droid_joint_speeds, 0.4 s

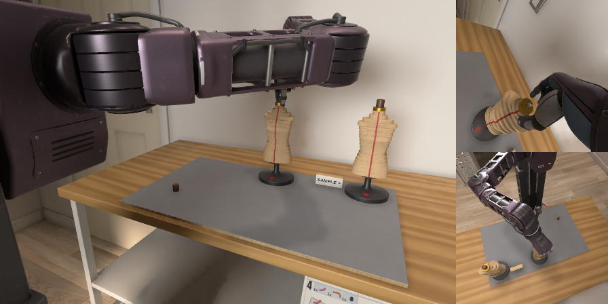R joints 93 53 -80 81 88 -66 2, 599 -243 251, 0 -1 -100, 90 44 0, 27, tips 13 12 104, 13 66 105, 5 37 61, -9 35 53, -19 33 47. Torso joints 664. Base. Camera -207 -421 360, 87 37 -31, 39 -92 -1

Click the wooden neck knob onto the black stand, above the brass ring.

[0.03, -0.01, 0.02, 0.00, 0.02, -0.03, -0.02, 0.66, 0.000, 0.000, 0.000, 0.000, 0.000, 0.000, 0.000, 0.000, 0.003, 0.000, -0.002, 0.005, 0.001, -0.001, 0.005, 0.000, 0.000, 0.000, 0.000]
